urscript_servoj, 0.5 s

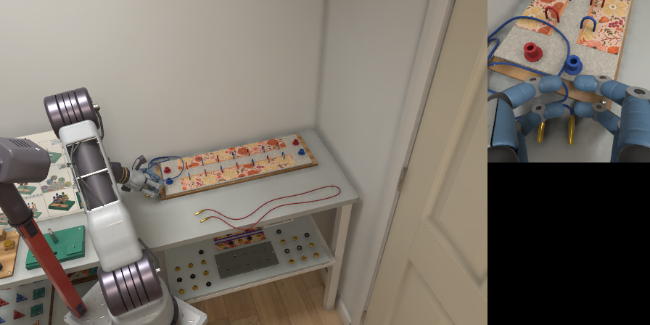R joints -56 40 117 103 -46 57, 730 327 28, 65 -29 -70, -40 -92 2, 12, tips 18 -14 131, 18 14 130, -18 14 130, -18 -14 130. Torso joints 376. Camera -12 -548 1082, 62 41 -66, 51 -86 -5
servoj([-0.9740, 0.6951, 2.0501, 1.7927, -0.8025, 0.9900])
rq_move(231)
set_thumb([0.018, -0.014, 0.131])
set_index([0.018, 0.014, 0.130])
set_middle([-0.018, 0.014, 0.130])
set_ring([-0.018, -0.014, 0.130])
set_torso([0.376])

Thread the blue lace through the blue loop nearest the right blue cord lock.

servoj([-0.9742, 0.7189, 2.0582, 1.7625, -0.7958, 1.0340])
rq_move(254)
set_thumb([0.018, -0.008, 0.131])
set_index([0.018, 0.009, 0.130])
set_middle([-0.018, 0.009, 0.130])
set_ring([-0.018, -0.009, 0.130])
